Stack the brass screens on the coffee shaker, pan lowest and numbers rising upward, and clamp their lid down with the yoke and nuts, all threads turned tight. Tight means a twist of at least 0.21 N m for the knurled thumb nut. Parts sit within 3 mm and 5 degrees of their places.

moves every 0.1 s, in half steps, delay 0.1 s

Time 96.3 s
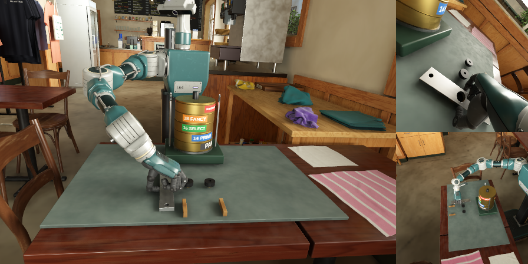C519 R482602405500600500599500513022t517522606i517572607m506543574r490540566l478539560e416535465

Rt500501500i501497499m500500499r500500499l501500499
Rt500505499i501495498m500500497r500500497l501500497
Rt500507498i501494498
Ri501492498m500500497r500500497
Rt501507498m500500497r500500497l501500497
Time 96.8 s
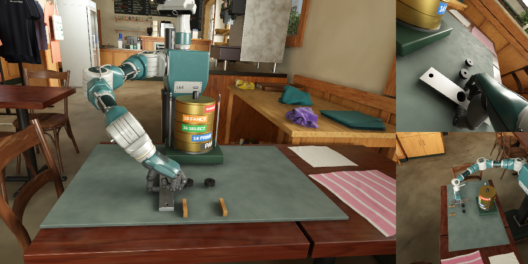C519 R482602405500600500599500513021t516522606i517571607m506544571r490540563l479539557e415535465

Rm500500497
Rm500500497r500500497
R500492502m500500497r500500497l500500498
R500474502e498486498
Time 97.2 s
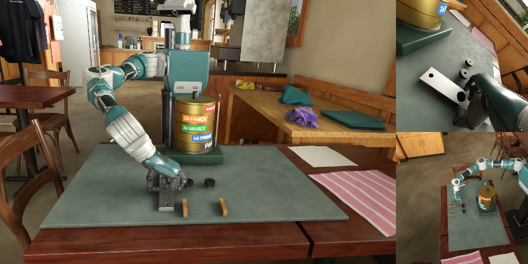C519 R482602405500600500599500513020t517522606i517571607m506544568r490540560l479539554e415535465

R502454504m500500497r500501498l500501498e496474496
R504442506500502500500e494470498
R504434508500506500500
R504422514500510500500t500507498m500501498r499501499l500501499
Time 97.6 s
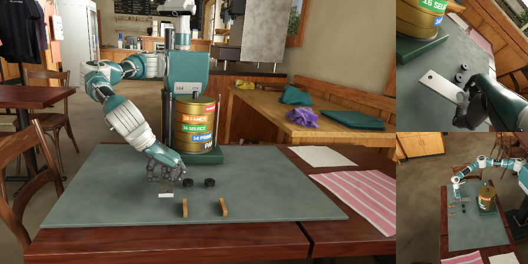C519 R482593405500600500599500512020t517522606i517571607m506544565r491541558l479540552e414530465

R505408520500514500500
R507396524502516500500e472446515
R507392526502516500500r500501499l500501499e478442513
R507390526502518500500
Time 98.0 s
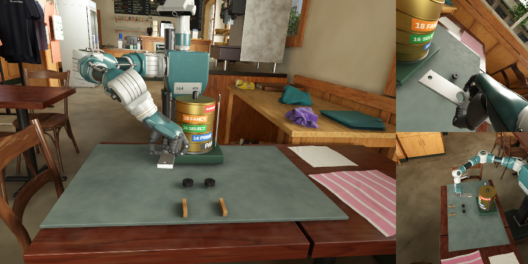C519 R483573409500600501600500501021t517522607i517571607m506545563r490541557l479541551e407521467

R507392526502520500500
R507394530502520500500
R509398534502524500500e481450520
R513408542502530500500e477448525
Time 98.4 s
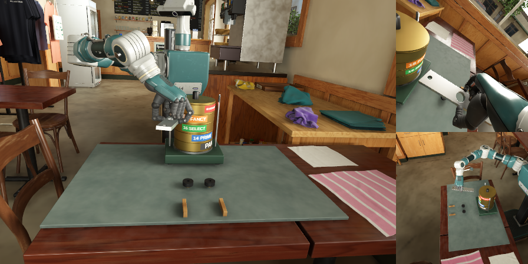C519 R484550415500600502599500487021t517522607i517571607m506545563r490542556l478542551e403510471

R513428550502536500500
R513454552502538500500
R513474550502538500500
R515486550502538500500
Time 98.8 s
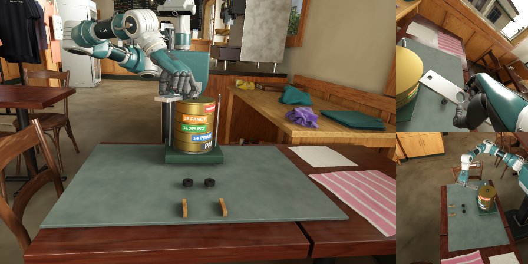C519 R487537425501600503592500461021t517522607i517571607m506545563r490542556l478542551e397500477

R515492552502538498500
R513492552502538498500
R513492552502538500500e491470520
R515492552502538500500e500464518
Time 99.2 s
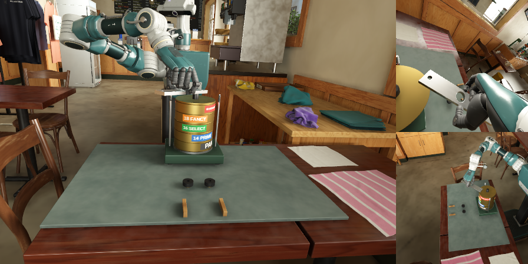C519 R489535436503600503578500437021t517522607i517571607m506545563r490542556l478542551e394495481

R515494552500538498500
R515494552500538498500
R513492552502538500500
R515492552502538500500
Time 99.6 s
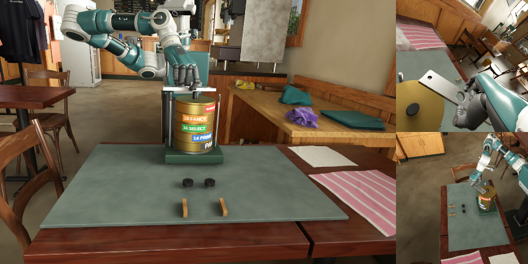C519 R492534446505600503557500418021t517522607i517571607m506545563r490542556l478542551e394488484

R515492552502538498500
R513492552500538498500
R513492552500538500500
R515494550500536500500e540454509
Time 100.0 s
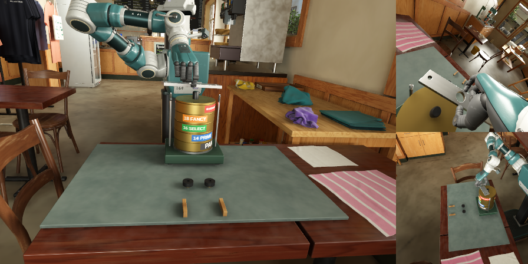C519 R495533459507600502528500404021t517522607i517571607m506545563r490542556l478542551e402478486

R513498542500532498500e536460509
R507506530500522498500
R504510518502512500500
hold
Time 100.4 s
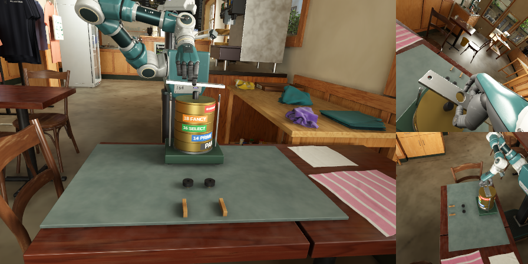C519 R497534465508600501512500401021t517522607i517571607m506545563r490542556l478542551e407472487

R502500504500502500500
hold
hold
R504508514502498496500
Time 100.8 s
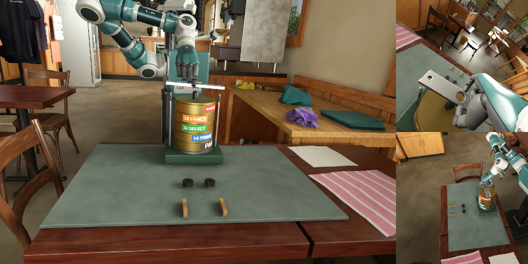C519 R497534465508600501511500401021t517522607i517571607m506545563r490542556l478542551e408472487

R505518524502498492500
R503522522
R504520514500500496500
R504520508
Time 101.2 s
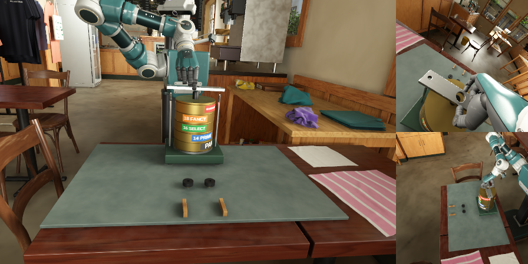C519 R498538469512599502512501401021t517522607i517571607m506545563r490542556l478542551e408473486

R502518504
R500516504
R500516504
R502518502
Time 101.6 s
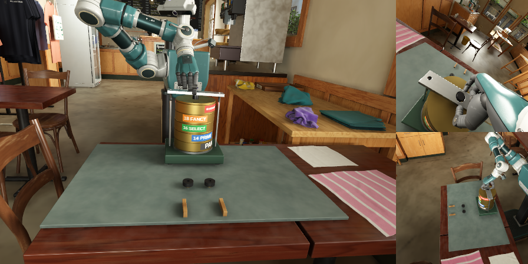C519 R498542469513599502511501401021t517522607i517571607m506545563r490542556l478542551e408474485

R502518502
hold
hold
hold
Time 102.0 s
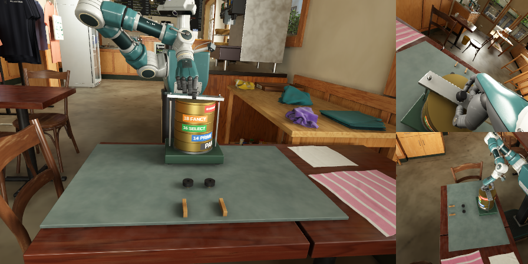C519 R498545469513599502511501401021t517522607i517571607m506545563r490542556l478542551e409476483

R502500504
R502502502
hold
hold
hold
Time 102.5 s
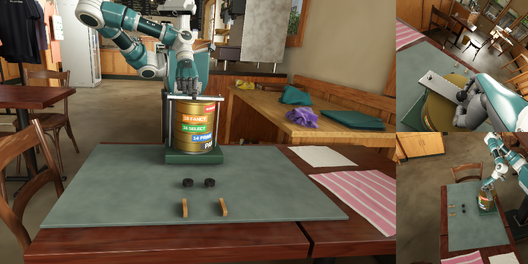C519 R498546469513599502511501401021t517522607i517571607m506545563r490542556l478542551e409476483

R502500504t500504499i501496499
Rt500499500i500499500
R500500502i500501500
Rt500498500i500502500e496498506
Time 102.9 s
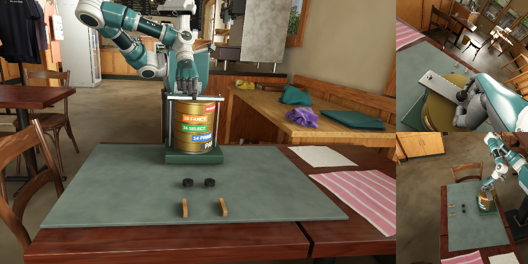C519 R498546469513599502511501401022t517521607i517572608m506545563r490542556l478542551e409476483

Rt500498500i500502500
Rt499497500i500503500
Rt499494501i499506501m500499504r500499504l500499503
R502500502m500498507
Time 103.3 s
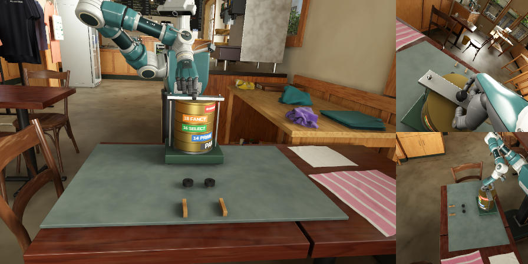C519 R498546469513599502511501401027t516518607i517575608m506544564r490542557l478542551e409475484

Ri499504501m500498508r500497505l501498506
Rt500498501m500500506r500499505l500499504
Ri499502501m500501504r500500504l500500503
Rm500501503r500501503l500500502
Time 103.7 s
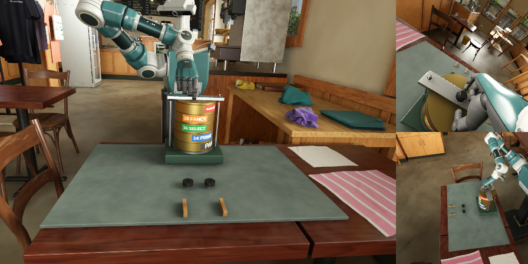C519 R498546469513599502511501401032t516515608i516578609m506543572r490540563l478540557e409475484

R502498504t500499501i499502501r500500502
R502496504r500500502
R502490502l500500501
R500478502
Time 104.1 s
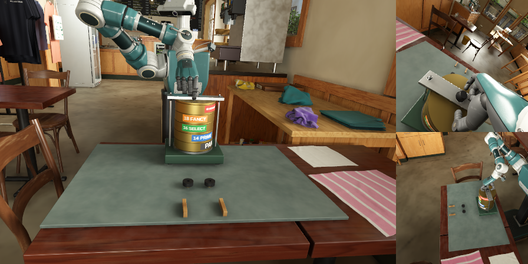C519 R498545469512599502511501401033t516514609i515580610m506544574r490540566l478540558e409475484

R500464502i500499500
R502450504t500501499i500499499l501499501
R502454502
R502476502
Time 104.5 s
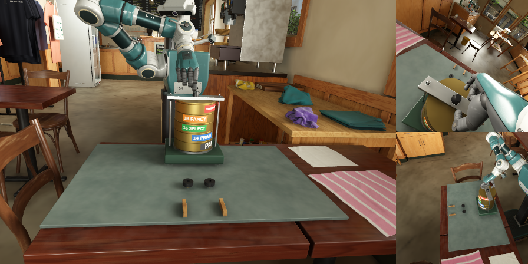C519 R498537469513599502511501401033t516514608i515579609m506544574r490540566l479539559e407474486

hold
hold
hold
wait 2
Rt500498504i500503505m500500504
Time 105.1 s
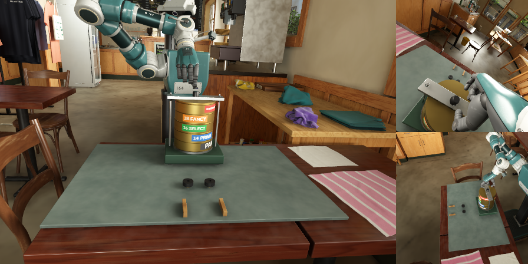C519 R498535469512599502511501401032t516515608i516579609m506544574r490540566l479539560e407473487

Rt501491512i502512514m499505523
Rt500482515i504520515m499528544
Rt499477511i505521509m500552545
Rt499482504i505510503m501553528
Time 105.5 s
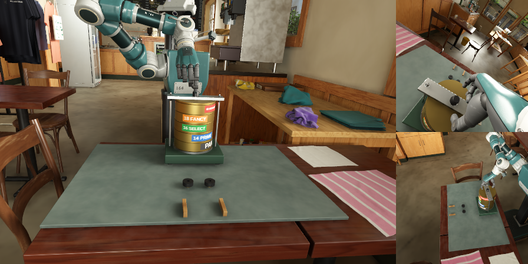C519 R498535469512599502511501401059t516502622i518597624m505556609r490540566l479539560e407473487

Rt500491500i505502501m502538508
Rt500496499i503502500m501518500
hold
hold
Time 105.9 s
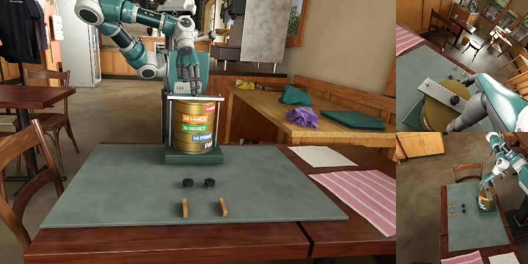C519 R498535469512599502511501401096t516488623i523605625m506605625r490540566l479539560e407473487

hold
R502474500500496500500t500508502i500498501m500497500
R504454494500492500500t500514502i500492501m500491500e486494514
R508460482500480502500t500516501i500489501m500488500e484504506
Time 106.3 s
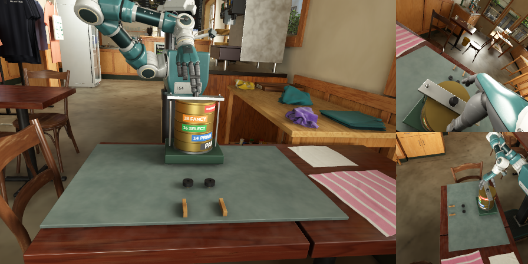C519 R498532469513599503513501401096t515491624i523605625m506604625r490540566l479539560e406473487

R511480470500468502500t500512500i500488500m500488500e480522493
R513494462500462502500t499509500i501489500m500488500
R513498460498462502500t499511500i501489500m500488500
R513498462498462502500t500507500i500488500m500488500
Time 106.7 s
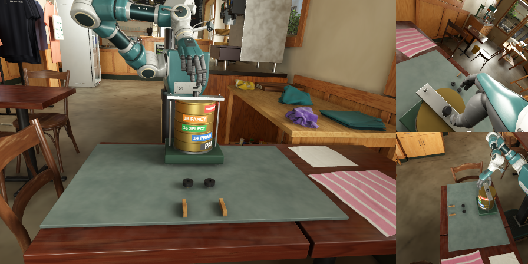C519 R500528462510599505536501407068t515507625i524589625m506589625r490540566l479539560e403476487

R513498464498462502500t500505500i500495500m500495500
R513500464498460502500t500503500i500495500m500495500
R513500462498460502500t500501500i500499500m500499500
R515502462498462500500t500506499i500496499m500496499r500500498l500500499
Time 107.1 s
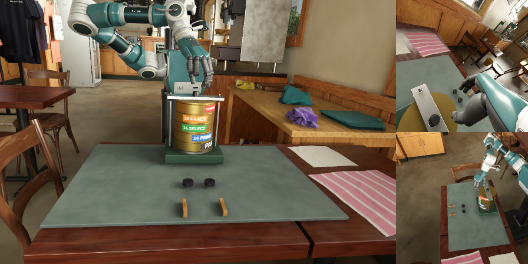C519 R502528453506600506561501421052t515514625i524580626m506580625r490540566l479539560e402483483

R515504464498462500500t500499500i500499500m500499500r499500500l500501500e506524482
R513512464496460502500t500505500i500497500m500497500r500500499l500500499
R513522464496460502500t500499500i500500501m500500501r500500501l500500501
R513536462498462500500
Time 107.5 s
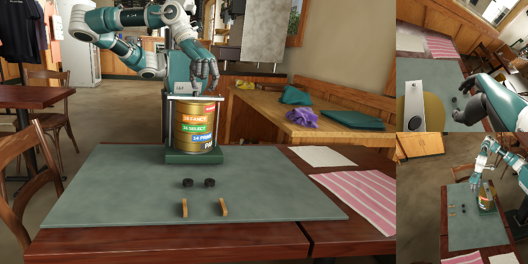C519 R505530444503600506583501445045t515517624i524577625m506577625r490540565l479539559e404490477

R513548462498462500500i500501500m500501500
R513560464496460500500
R513570466496460500500e521550473
R513576464496462500500e527550473
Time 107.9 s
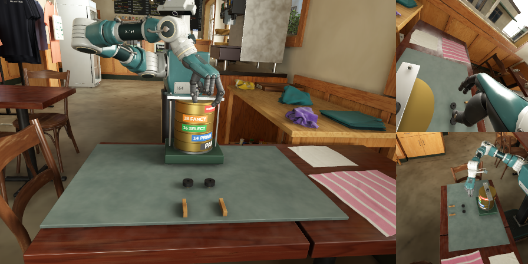C519 R507541436501600505595500468048t515516624i524578626m506578625r490540566l479539560e407498472

R513578462496462500500e531554473
R513580464498460500500
R511580464498460500500
R513580464496460500500
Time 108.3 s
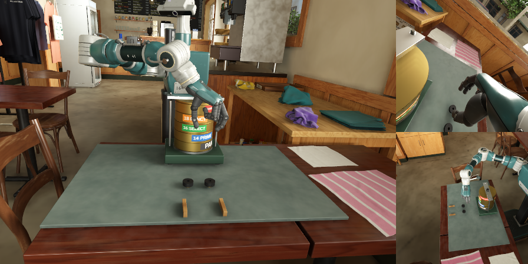C519 R510561426500600504600500500048t515516624i524578625m506578625r490540566l479539560e416513465

R513580464496462500500
R513578466496462500500e556552485
R511570466496464498500e564544486
R509554474496472498500
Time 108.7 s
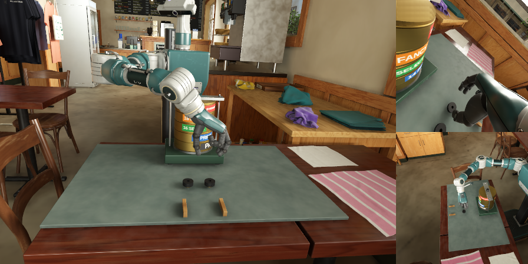C519 R512576419500600502597500525048t515516624i524578625m506578625r490540566l479539560e425522461

R506538484496482500500
R504516494498490500500
hold
hold
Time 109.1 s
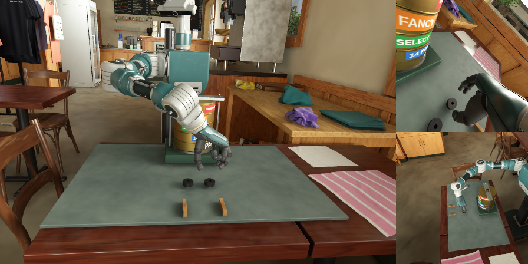C519 R513583416500600501593499536048t515516624i524578625m506578625r490540566l479539560e434528460

R502516500498502502500
R504534498
R504542500
R504540502t500503500i500497500m500497500
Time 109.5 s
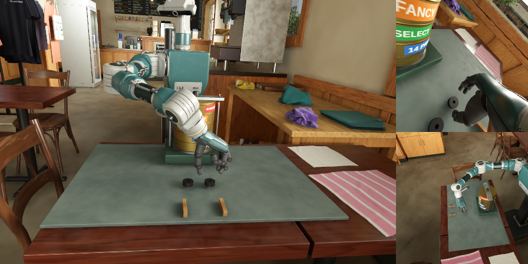C519 R514588415500600500594500535048t515516624i524578625m506578625r490540566l479539560e435530460

R502536502498500500500t500505500i500495500m500495500
R500530502i500495500m500495500
R500516502t500504500i500495500m500495500
Rt500504500i500495500m500495500
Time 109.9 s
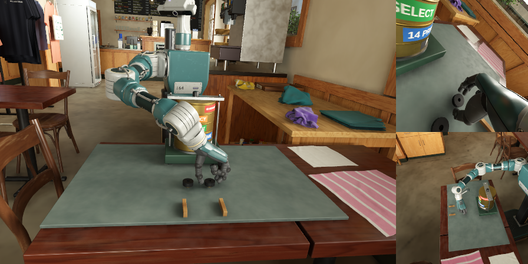C519 R514595415500600500594500535039t515520624i524574625m506573625r490540566l479539560e436534461

Ri500495500m500495500
Rt500504500i500494500m500495500
Rt500504500i500494500m500495500
Rt500504500i500494500m500495500
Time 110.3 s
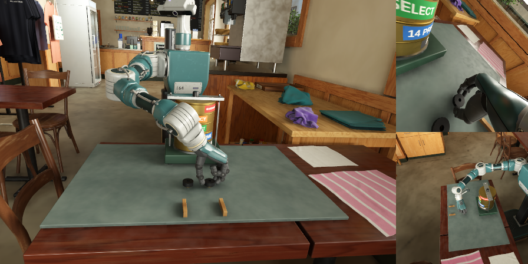C519 R514595415500600499594500535029t515524624i524567626m506567625r490540566l479539560e436534461

Rt500499500i500499500m500495500
Rt500504499i499498499m500499499
Rt501510498i499496498m500497498r500501498l500500498
Rt501515497i499494498m500496498r500500497l501500497
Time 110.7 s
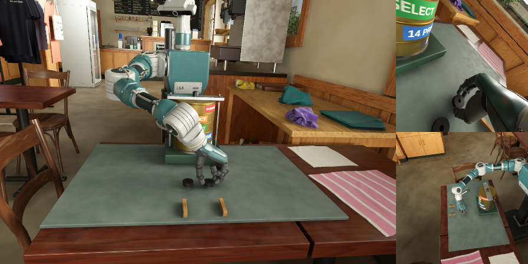C519 R514595415500600499594500535027t515523624i524565625m506565625r490540566l479539560e436534461

Rt501511498i499495499m500496499
Ri499494499r500500497l501501497
Rm500495498r500500497
Rt501510498l500500498
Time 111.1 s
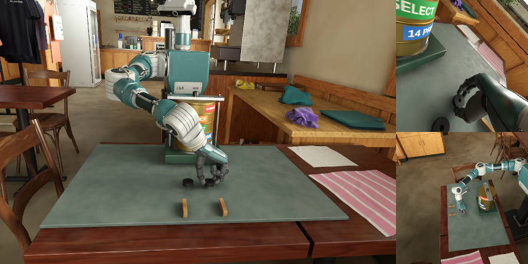C519 R514595415500600499594500535025t515525624i524565626m506565625r490540562l479540556e436534461

R502496502t501511497r500500497l500500498
R502480502l500500498
R502460504t501512497r500501497l500501498e498476498
R500448508i499493498l500501498e492472498
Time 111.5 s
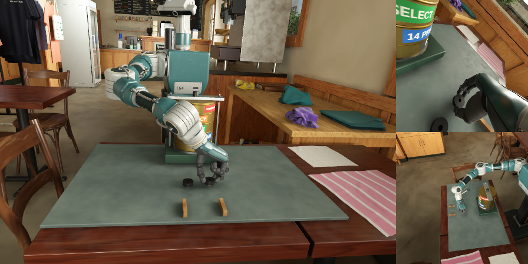C519 R514593415500600499593500536025t515525624i524565626m507565625r490540559l479540554e436534461

R502444514r500501498l500501498e492472498
R505438528e484470500
R507428544t501513497m499494498r499501499l500501499e472462501
R507422558r499501499e466456505
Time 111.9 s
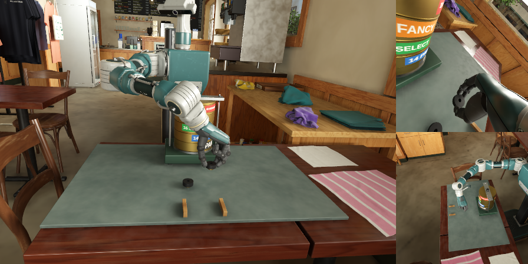C519 R514580419500600499593501536025t515525624i524565626m507565625r490541557l478541552e432527460

R508416564
R510414566r500501499
R510414566t501514497i499492498
R510414566r500501499e482454510
